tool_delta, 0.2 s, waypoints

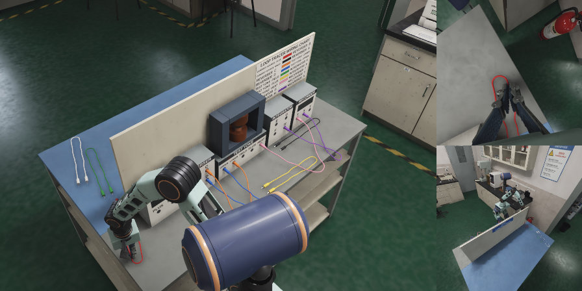R -324 1255 698, -3 100 6, -90 0 -44, 3. Base. Camera 2096, 0 70 71, 100 0 0

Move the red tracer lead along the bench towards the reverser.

R502499484500501499497 B500500500
